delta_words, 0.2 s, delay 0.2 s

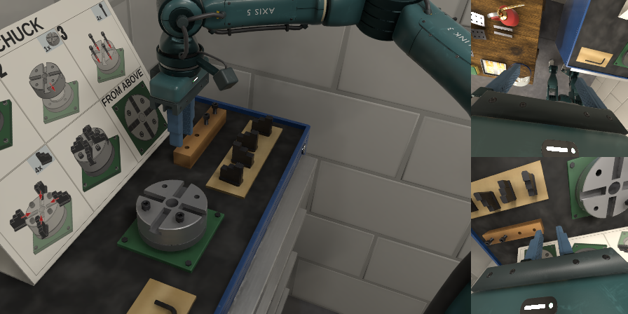R -63 457 626, 0 100 0, -37 0 -93, 27. L -169 266 88, 0 100 0, 38 0 92, 110. Base. Camera 552, 4 63 78, 100 -6 0

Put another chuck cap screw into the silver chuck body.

R right 17 down 1 away 65 ccw 49 L right 0
